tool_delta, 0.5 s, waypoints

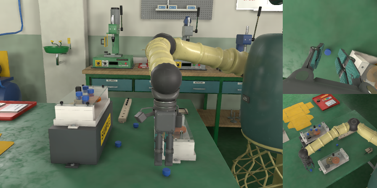R 70 356 669, 0 100 0, 4 0 100, 46. Base. Camera 1271, 0 25 97, 100 -2 0

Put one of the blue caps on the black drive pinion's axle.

R502496536500500500494 B500500500
